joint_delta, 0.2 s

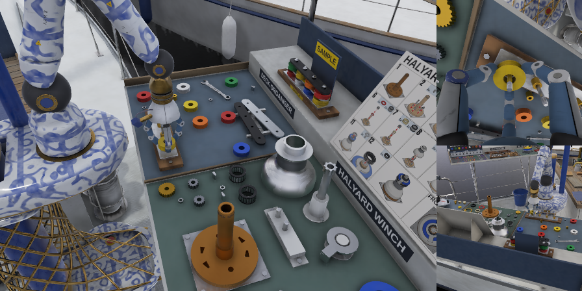R joints 3 11 -12 140 1 30 -99, 331 -79 918, -3 -2 -100, 13 99 -3, 45, tips 0 -30 146, 27 15 147, -27 16 146. Torso joints 550. Base. Camera 168 -842 1577, 30 69 -66, 92 -39 1

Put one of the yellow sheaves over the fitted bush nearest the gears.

R479524475507525470475485t500510497i486491494m513493495 B500500500
